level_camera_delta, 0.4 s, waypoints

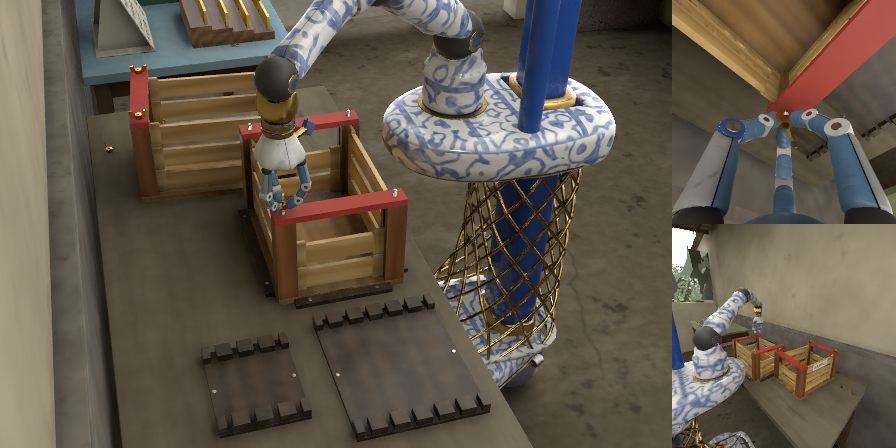R -100 938 1341, 0 100 0, 45 0 -89, 11, tips 0 -12 146, 13 8 146, -11 6 146. Base. Camera 1953, 0 59 80, 100 0 0

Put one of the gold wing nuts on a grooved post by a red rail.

R501504502500500500489t501507497i489494494m509496496
